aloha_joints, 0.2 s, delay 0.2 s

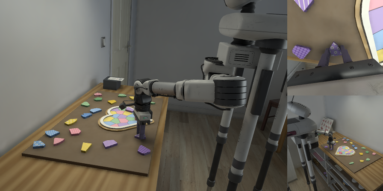R joints -91 101 97 134 87 77 -68, 552 143 853, 0 0 -100, 42 -91 0, 35. Torso joints 610. Base. Camera 440 975 1332, 12 -94 -33, -99 -16 7
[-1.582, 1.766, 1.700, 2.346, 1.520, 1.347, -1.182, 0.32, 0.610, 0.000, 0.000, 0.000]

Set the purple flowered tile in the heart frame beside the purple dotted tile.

[-1.586, 1.774, 1.683, 2.347, 1.503, 1.353, -1.179, 0.26, 0.610, 0.000, 0.000, 0.000]
